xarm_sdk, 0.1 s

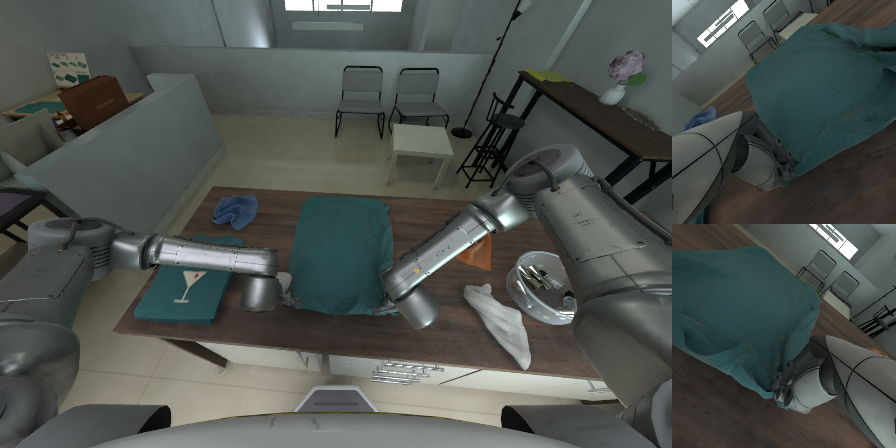R 402 -169 921, -15 2 -99, 99 -8 -15, 0, tips 18 45 134, 27 55 136, 6 54 137, -11 51 132. L 429 154 920, -15 1 -99, -99 8 15, 0, tips 17 -41 135, 25 -53 135, 7 -53 136, -11 -51 132. Base. Head 0 49. Camera 135 1 1632, 66 0 -75, 0 -100 0
right.set_servo_cartesian([401.9, -169.4, 921.2, -171.4, -0.2, 85.5])
right.set_gripper_position(0)
right.move_thumb(17.6, 44.7, 134.0)
right.move_index(26.8, 54.6, 135.9)
right.move_middle(6.3, 54.3, 136.7)
right.move_ring(-11.1, 51.2, 131.5)
left.set_servo_cartesian([428.9, 153.8, 920.5, 171.6, 0.1, -94.7])
left.set_gripper_position(0)
left.move_thumb(16.9, -41.0, 134.6)
left.move_index(25.3, -52.9, 135.4)
left.move_middle(7.0, -52.8, 136.4)
left.move_ring(-11.0, -51.1, 131.6)
base.move(0.0, 0.0, 0.0)
head.move(0.0, 48.7)

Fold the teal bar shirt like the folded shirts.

right.set_servo_cartesian([387.9, -177.3, 907.3, -171.4, -0.2, 85.5])
right.move_thumb(23.0, 84.3, 111.1)
right.move_index(18.2, 29.6, 123.2)
right.move_middle(5.3, 39.2, 128.4)
right.move_ring(-11.1, 52.1, 131.6)
left.set_servo_cartesian([416.4, 163.4, 906.7, 171.5, 0.1, -94.7])
left.move_thumb(22.7, -83.7, 110.9)
left.move_index(18.3, -29.1, 123.0)
left.move_middle(5.3, -38.5, 128.2)
left.move_ring(-11.1, -51.9, 131.6)
base.move(0.1, 0.0, 0.0)
head.move(0.1, 48.6)
